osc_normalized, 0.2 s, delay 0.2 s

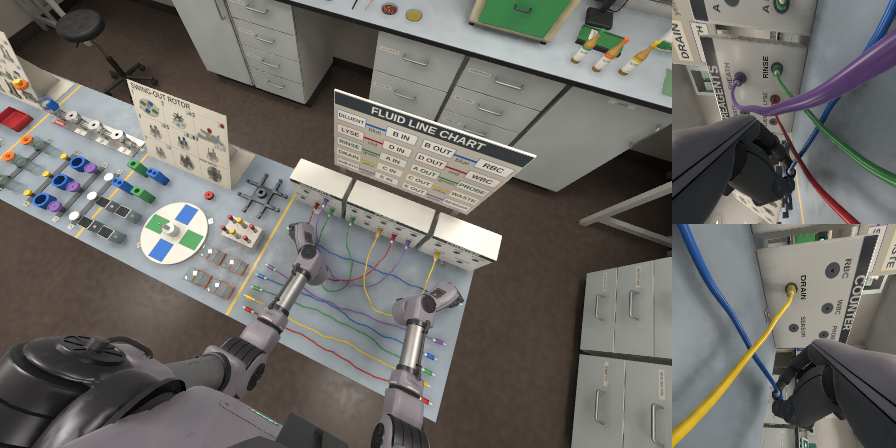R 440 -308 33, 4 -78 -63, 97 -13 21, 2, tips 14 35 124, 22 59 125, 5 45 63, -12 43 56, -28 40 51. L 436 299 34, 5 77 -63, -97 -11 -22, 1, tips 12 -35 124, 21 -57 126, 5 -45 63, -12 -43 56, -28 -40 51. Base. Camera 211 23 925, 33 15 -93, 42 -91 0

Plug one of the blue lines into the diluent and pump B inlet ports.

[-0.287, 0.009, 0.048, 0.003, -0.033, 0.209, 1.00, 0.005, 0.028, -0.011, -0.003, -0.028, -0.012, 0.000, 0.000, 0.000, 0.000, 0.000, 0.000, 0.000, 0.000, 0.000, -0.270, -0.017, 0.049, -0.021, -0.051, -0.208, 0.99, 0.000, -0.030, -0.016, -0.003, 0.030, -0.015, 0.000, 0.000, 0.000, 0.000, 0.000, 0.000, 0.000, 0.000, 0.000, 0.000, 0.000, 0.000]
